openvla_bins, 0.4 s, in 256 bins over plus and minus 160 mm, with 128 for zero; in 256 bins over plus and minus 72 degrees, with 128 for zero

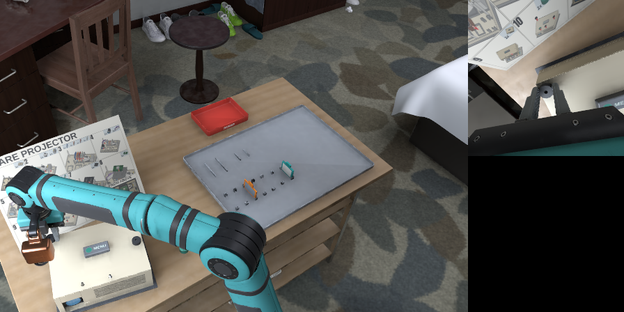R -525 232 1270, -6 70 72, 98 -11 18, 24. Camera 1216, 6 -70 -72

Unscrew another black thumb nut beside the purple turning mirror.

128 128 128 131 92 91 28
